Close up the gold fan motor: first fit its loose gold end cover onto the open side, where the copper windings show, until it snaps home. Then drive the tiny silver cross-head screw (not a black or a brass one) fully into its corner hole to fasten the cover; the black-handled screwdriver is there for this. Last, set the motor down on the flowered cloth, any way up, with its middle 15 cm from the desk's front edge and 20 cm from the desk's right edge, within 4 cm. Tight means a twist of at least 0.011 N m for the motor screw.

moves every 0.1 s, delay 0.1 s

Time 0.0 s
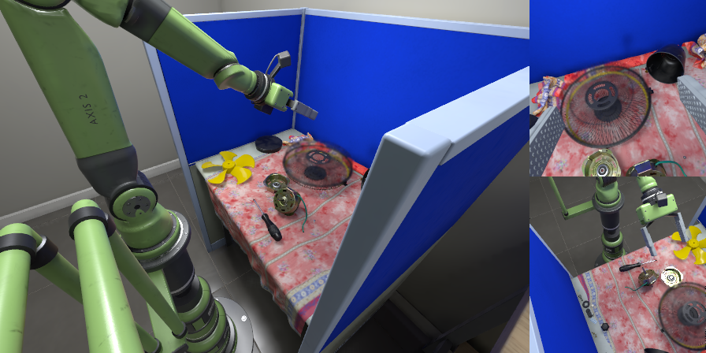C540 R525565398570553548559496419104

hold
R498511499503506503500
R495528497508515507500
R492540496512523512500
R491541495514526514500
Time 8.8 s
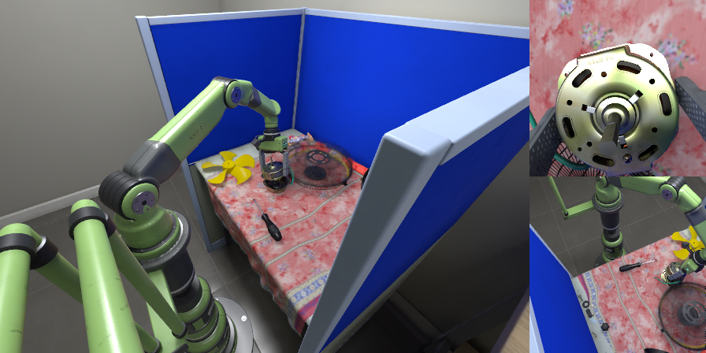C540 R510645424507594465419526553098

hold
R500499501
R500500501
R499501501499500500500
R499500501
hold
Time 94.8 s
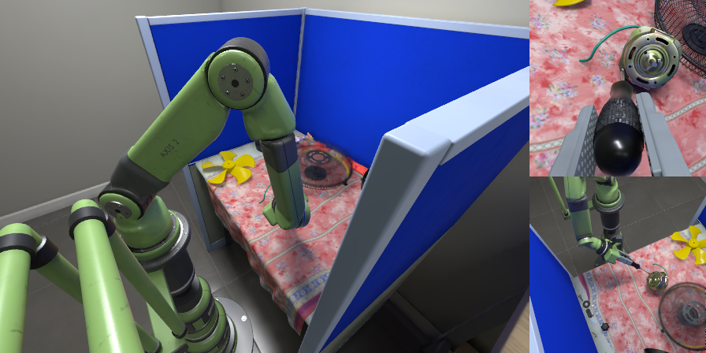C540 R513626370497564576587464534031

R504499500502537540500
R504500500502538540500
R504500499502537540500
R504501499502538540500
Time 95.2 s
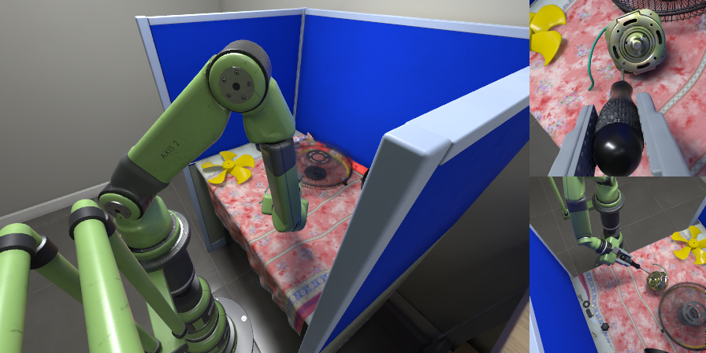C540 R514625370502562578598515485031

R504501498502537540500
R503502498502537540500
R502502498502537540500
R502503498502538540500
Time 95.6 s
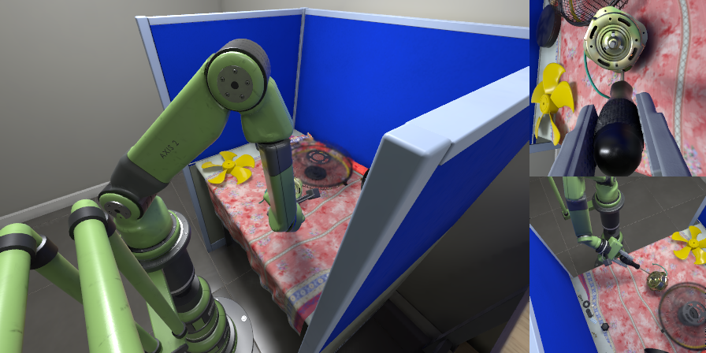C540 R515626369507563577558560445031

R501502498502537540500
R500503497502538540500
R499503497502538540500
R499503497502538540500
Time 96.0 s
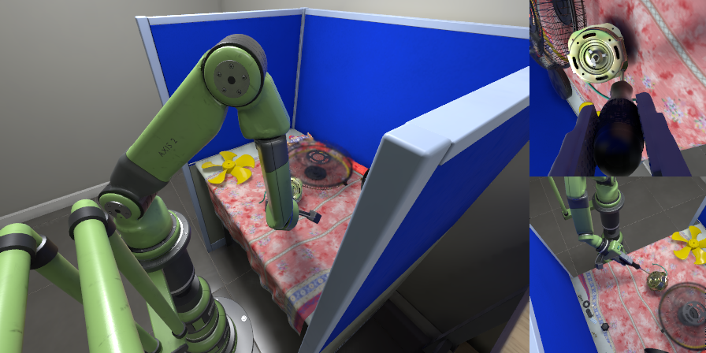C540 R516627368510567574488574434031

R499502498502537540500
R498502498502537540500
R497501499502538540500
R496501499502536538500
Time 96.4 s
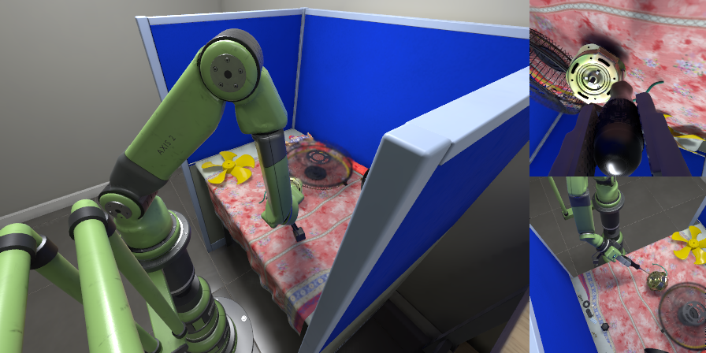C540 R515628367509571570424550459031

R498501499501524525500
hold
R500500500
hold
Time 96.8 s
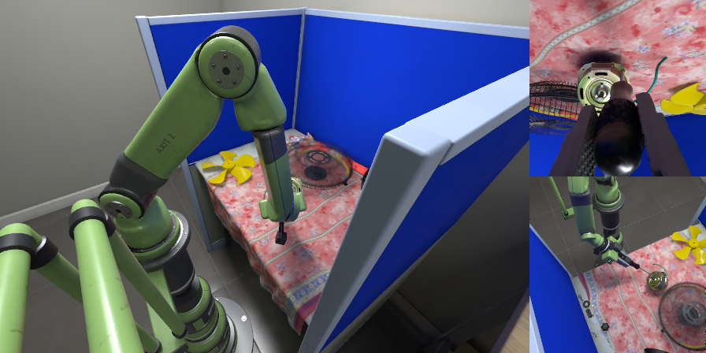C540 R514629367507573568402519489031

hold
R500498498
R500497497500498497500
R502496497499486484500
R503497499499472470500
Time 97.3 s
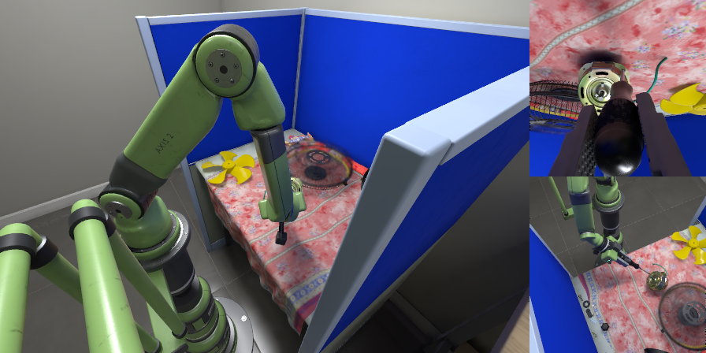C540 R514628366507573568403522487031

R504498501498463461500
R503498502498461459500
R502497503498460458500
R501497503498460457500
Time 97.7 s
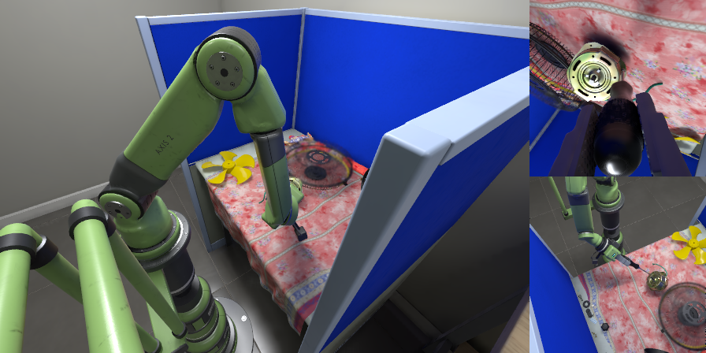C540 R516627367510570571442562447031

R501497503498460457500
R500497502498461458500
R500496502498460458500
R498497503498460458500
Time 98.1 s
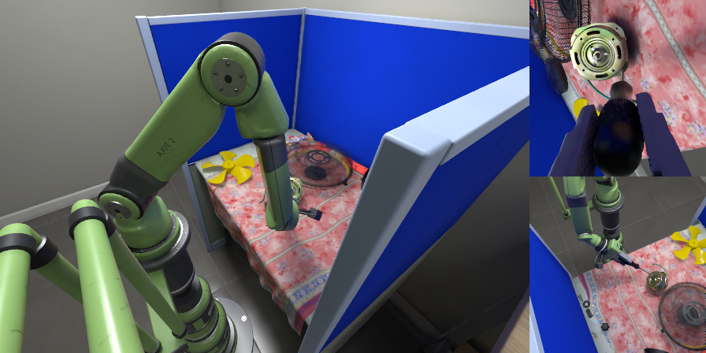C540 R516626368510565575516573434031

R498497503498460457500
R497498503498460457500
R497498501498460458500
R496499501498460458500
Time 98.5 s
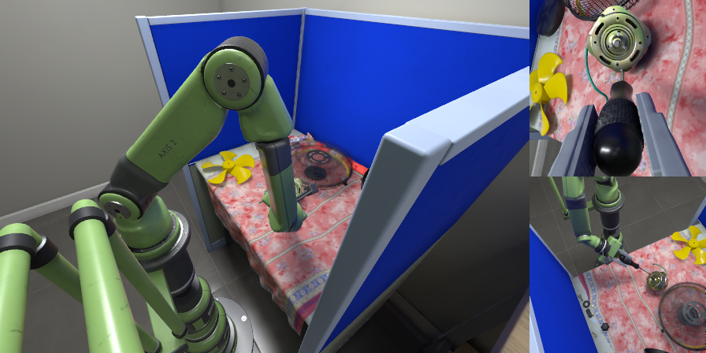C540 R515625369505563578581542460031

R496499501498460458500
R495500501498461458500
R495500500498461458500
R496501498498461458500
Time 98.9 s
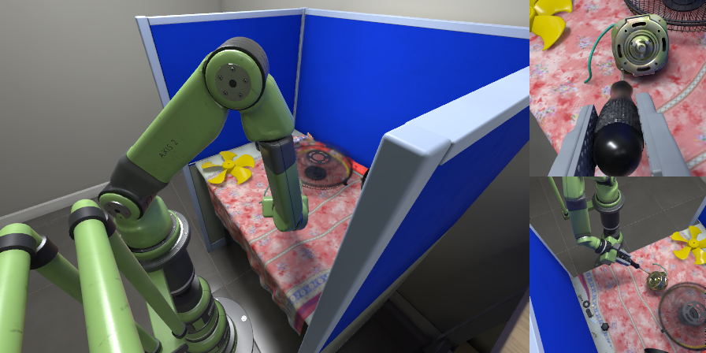C540 R513625369499563577599488510031

R497502498498460458500
R497502498498460458500
R497502498498460458500
R498503497498461458500
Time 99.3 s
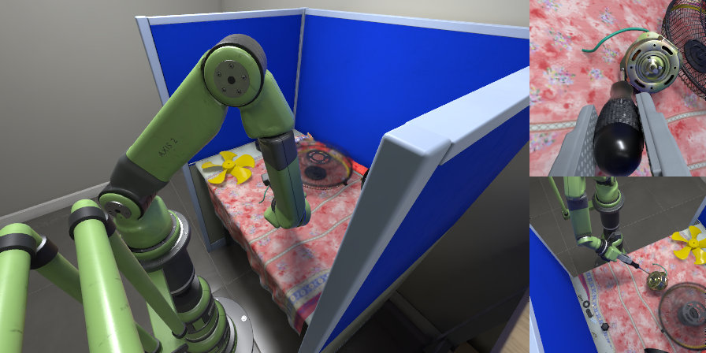C540 R512625368495567574559442556031

R499503497498460458500
R500503497498460458500
R501502497498460458500
R502503497498461458500
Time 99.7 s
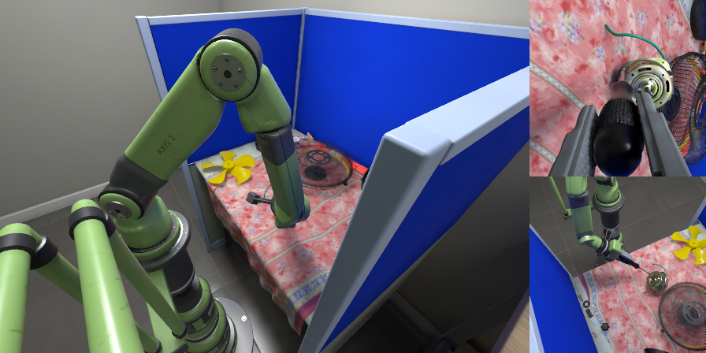C540 R512627367496571570485430570031

R502502498498461458500
R503502498498460457500
R503502499498460458500
R504502499498462460500
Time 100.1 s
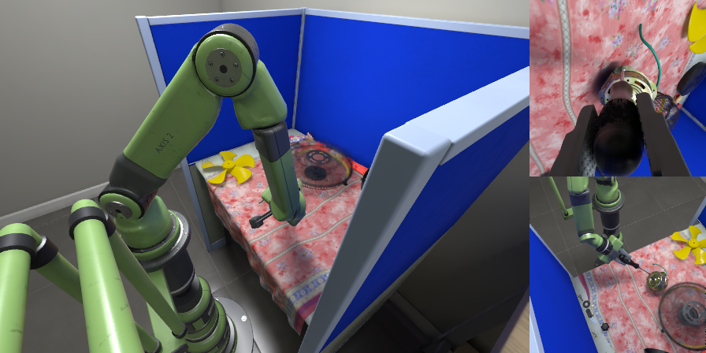C540 R513628366501574568420460544031

R502501500499475474500
R501500500500489488500
hold
hold
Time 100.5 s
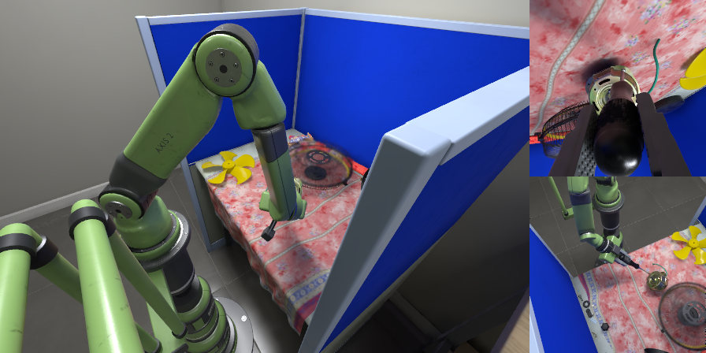C540 R513628366504574567402488518031

hold
R499501501
R498501502500502500500
R498501502500504503500
R498501502500508508500
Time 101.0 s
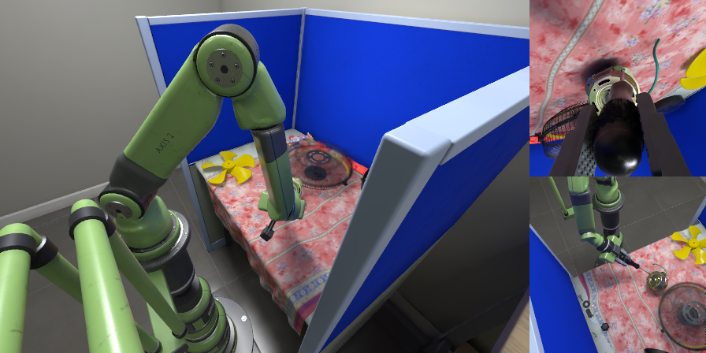C540 R513628367505574567403488520031

R498500501501514515500
R498500501502520521500
R498499501502527529500
R497499502502533536500
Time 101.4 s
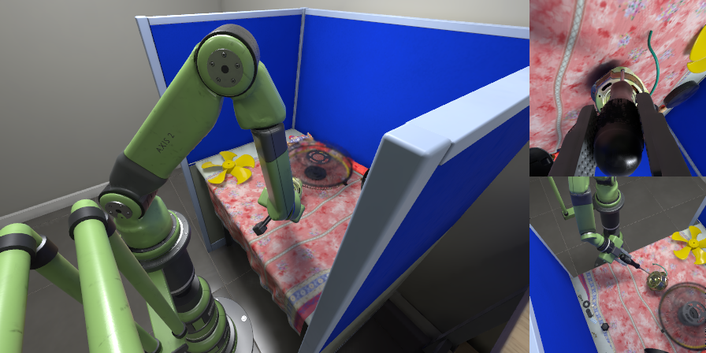C540 R512629367502574568414467539031

R497498503502537539500
R497497503503538540500
R498497502503537540500
R499497502503537540500
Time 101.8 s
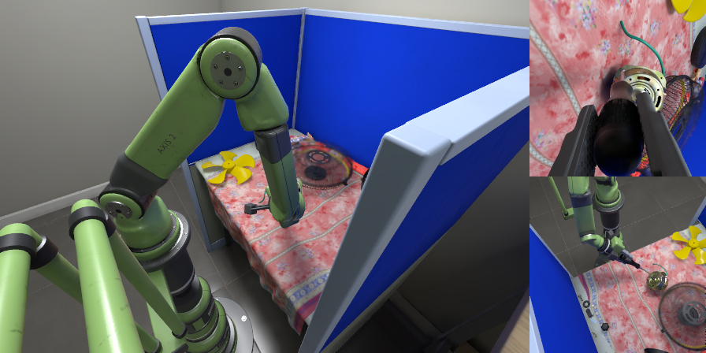C540 R511628368498572570469433568031

R500497503502537540500
R501497503502538541500
R501497503502538540500
R502498502503538540500
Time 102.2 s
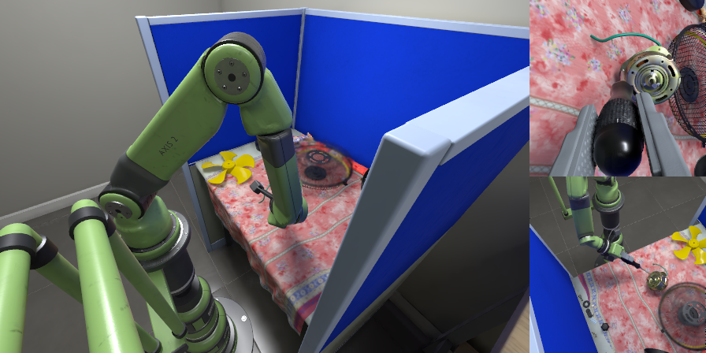C540 R511627369496568573541434563031

R502498502502537540500
R503498501502537540500
R503498501502537540500
R504499501502537540500
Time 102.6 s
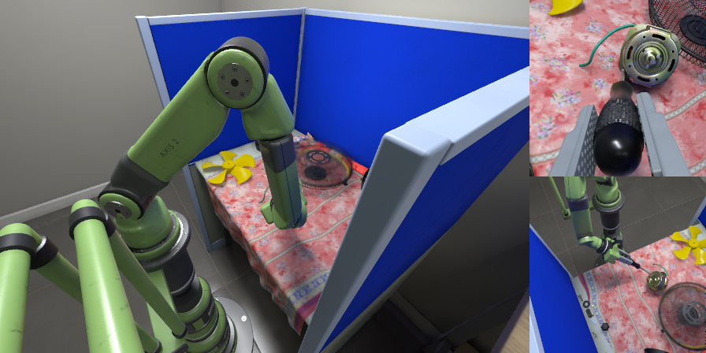C540 R512626370499564577591470527031

R504500500502538541500
R504500500502538541500
R503501499503538540500
R503501499502537540500
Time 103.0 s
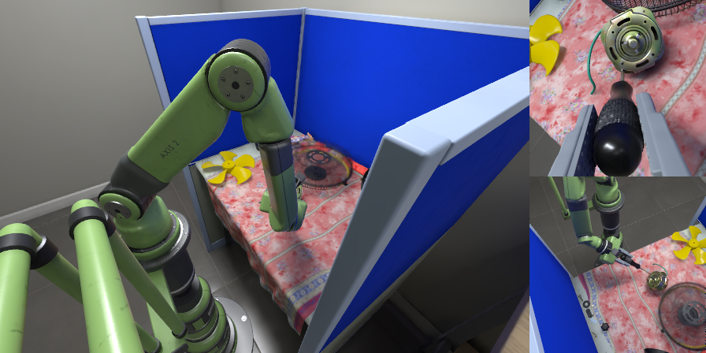C540 R514626370504562578594523476031

R503501498502537540500
R503502498502536540500
R502503498503537540500
R501503498503537540500
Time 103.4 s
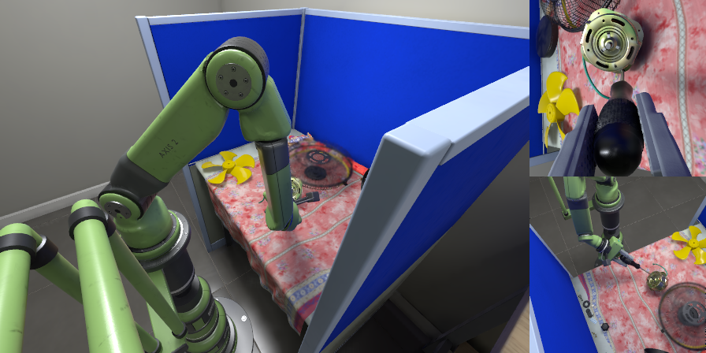C540 R515626369509564576548565440031

R500502497502537540500
R500502497502537540500
R499503497502538541500
R499503498502537540500
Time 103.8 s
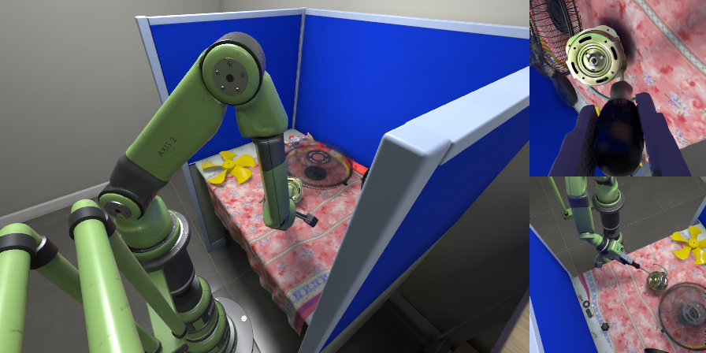C540 R515627368511568573476573436031

R498502498502537540500
R497502498503537540500
R497502498503538540500
R497502499502536538500
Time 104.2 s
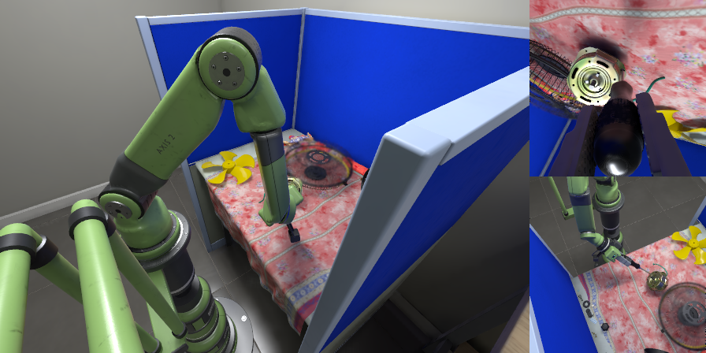C540 R514628367510571569417544466031

R498501500501523525500
R499500500501510511500
R500500500500502502500
hold
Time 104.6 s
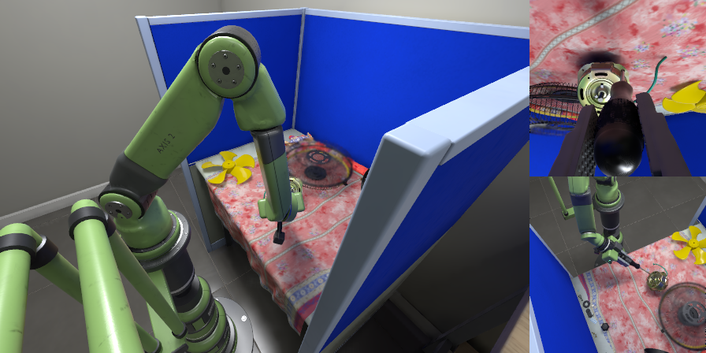C540 R514629367507573568402518492031

R500500500500500500500
R500499499
R500498497
R500497497499492491500
R502497498499478476500
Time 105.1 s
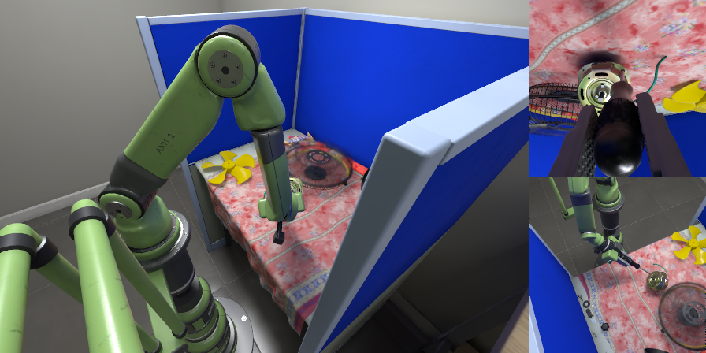C540 R514628367507573568402518492031

R503497500498466464500
R504497501498462459500
R503497503498461458500
R502497503498461458500
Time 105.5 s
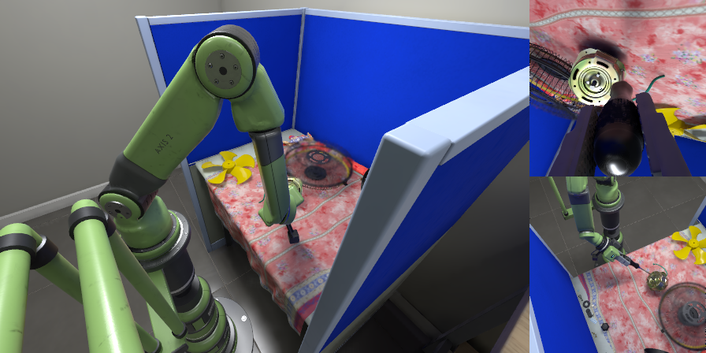C540 R515627367510571570426553458031

R502497503497461458500
R501497502497461457500
R500497503498460458500
R499497503498460458500
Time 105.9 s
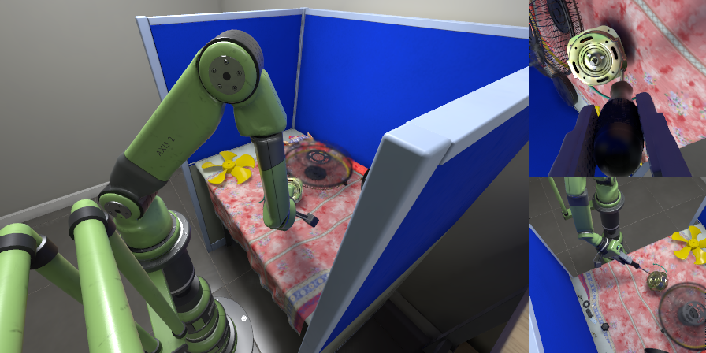C540 R515626368512566574495575434031

R498497503498460458500
R497497502497461457500
R497498502497461458500
R496498502497461458500
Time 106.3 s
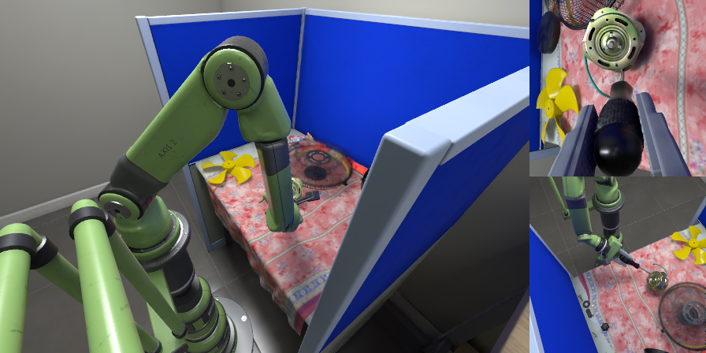C540 R515625369508563577567554449031

R496499501498460458500
R495499500498460458500
R496500500498460458500
R496501500497461458500
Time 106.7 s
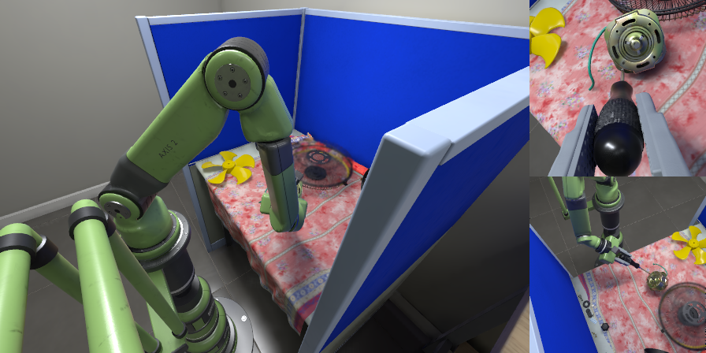C540 R513625369502563578600503496031

R496502499497461458500
R496502498498461458500
R497502498498460458500
R498502497498460458500
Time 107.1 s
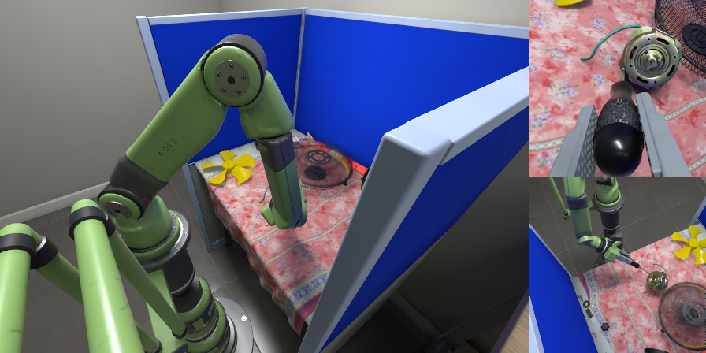C540 R511625369497565576575452545031

R499503497497460457500
R500503497497461457500
R500503497497461458500
R500503497497460458500
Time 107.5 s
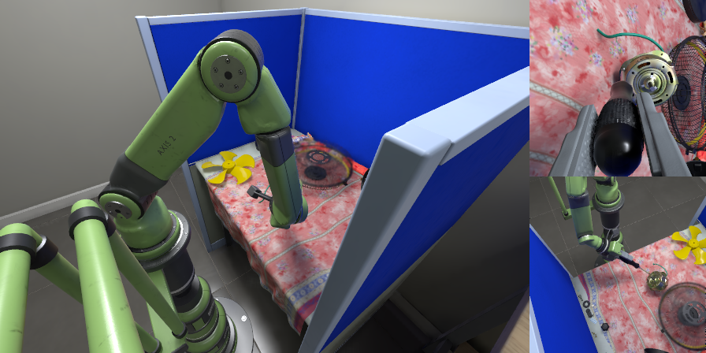C540 R511626368497570571506429570031

R502502497498460458500
R503502498498460458500
R504502498498460458500
R503502499497460457500
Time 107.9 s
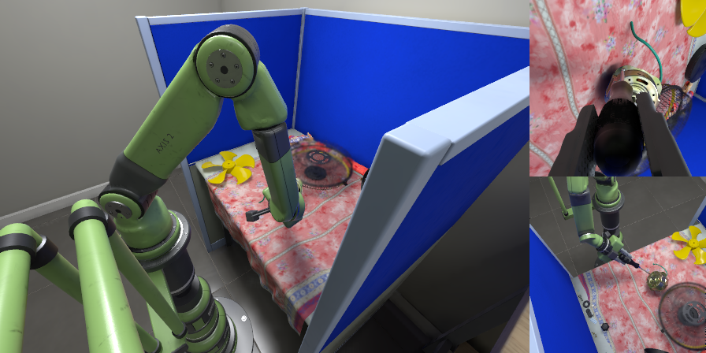C540 R512627367500573568435448555031

R503501500498469466500
R501501500499483481500
R501500500
R500500500500499499500
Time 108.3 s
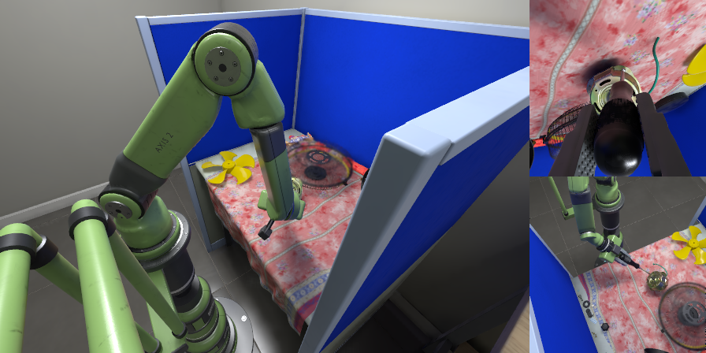C540 R513628367505574567403486521031

hold
hold
R499500501
R499501502500502501500
R499501502500504504500
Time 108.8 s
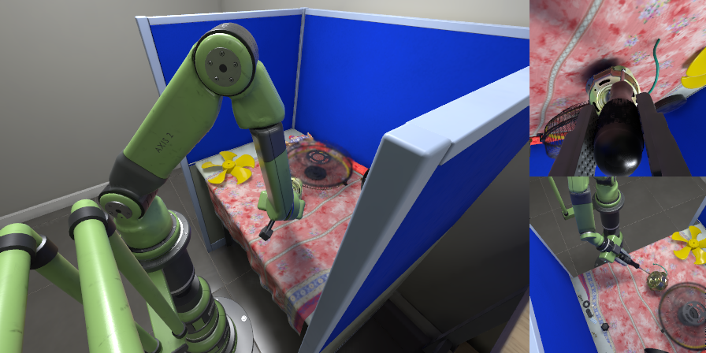C540 R513628367505574567403487521031

R499501502501508508500
R498501501501514514500
R498500502502520521500
R498500502502527529500
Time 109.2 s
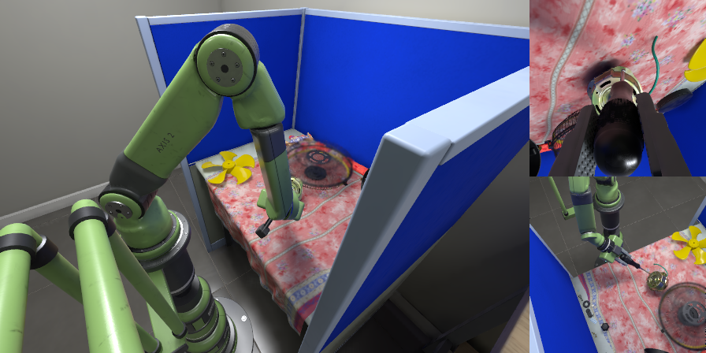C540 R512629367504574567407477530031

R498499502502533536500
R497499502502537539500
R498498503502538540500
R498498503502538540500
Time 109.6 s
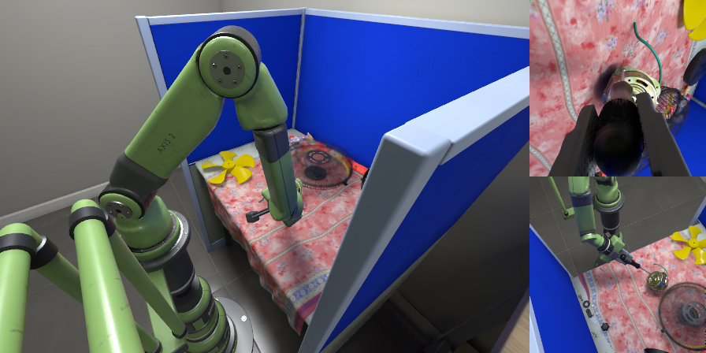C540 R511628368499573569446442561031

R500498503502538540500
R500498503503537539500
R501498503502537540500
R502498503502537540500
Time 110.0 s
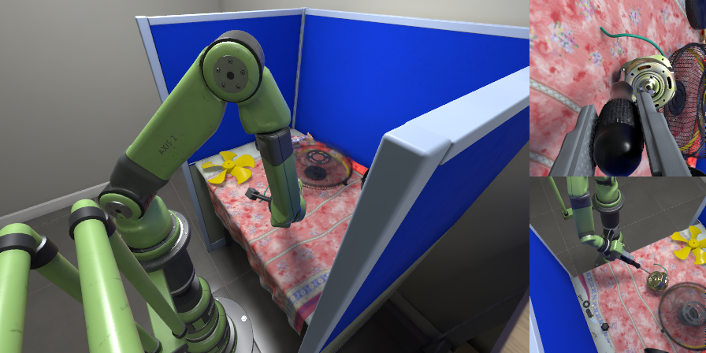C540 R511627369496569572517429568031

R502498502502538540500
R503499502502538540500
R503499502502538540500
R504499501502537540500
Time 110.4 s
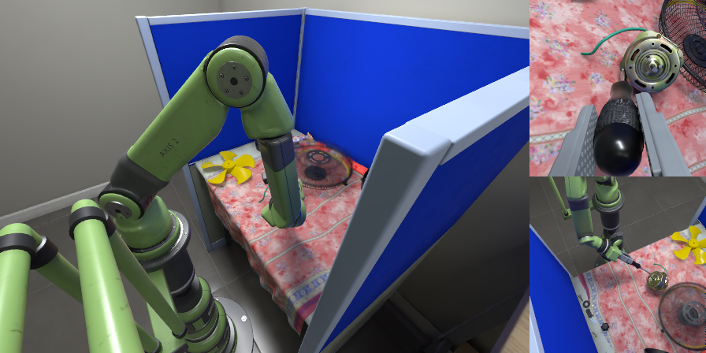C540 R511626370498565576579454541031

R504499500502538540500
R504499500502537539500
R504500499502538540500
R504501499503538540500
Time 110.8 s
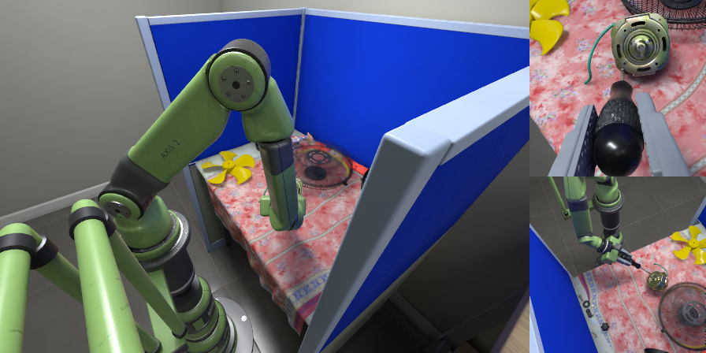C540 R513626371502563578600504494031

R504501498503538540500
R503502498502537540500
R503502498502537539500
R502502498502538540500
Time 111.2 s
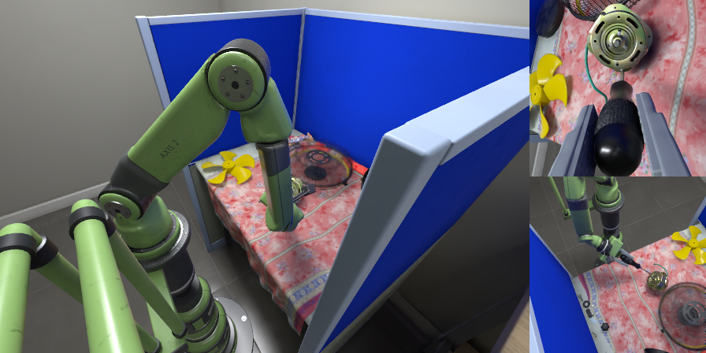C540 R514626370508563577569553450031

R502503497502538540500
R501503497502538540500
R501503497503537539500
R500503497502538539500
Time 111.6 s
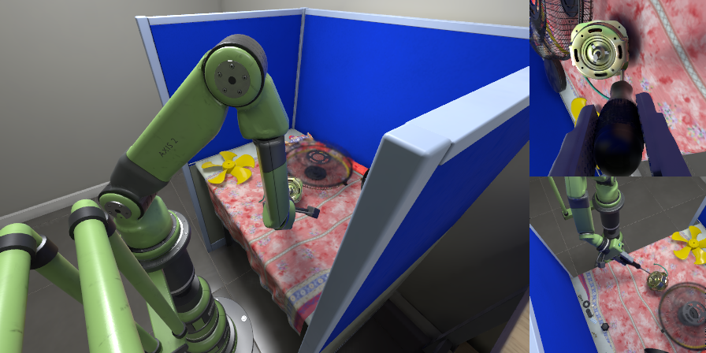C540 R515627369511566574501575434031

R499503497502538539500
R498502498502538539500
R498502498503538539500
R497502498503538540500
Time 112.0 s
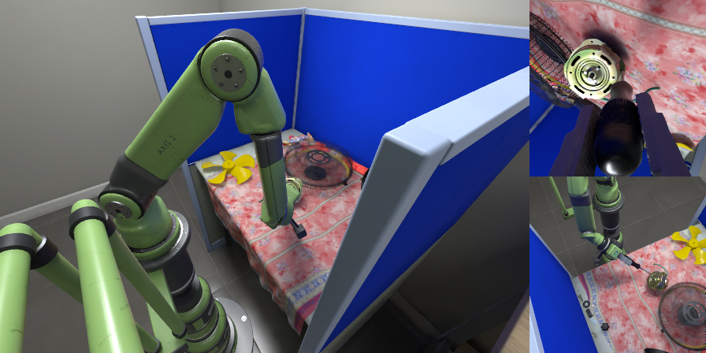C540 R514628368512570570434558453031

R497502499503535537500
R498501500501524525500
R500500500500511511500
hold
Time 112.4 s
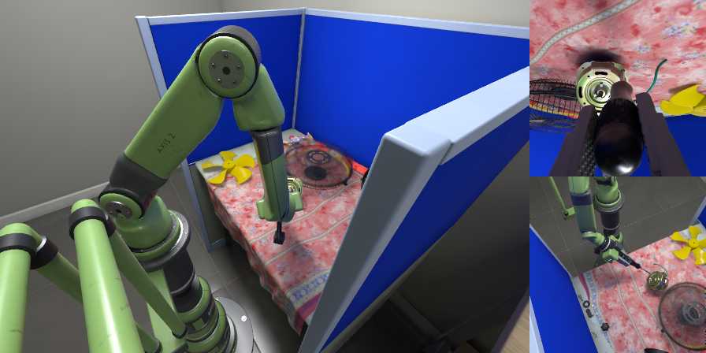C540 R513629368508573568402519491031

hold
hold
R500499498
R500497497500498497500
R502496497499486484500
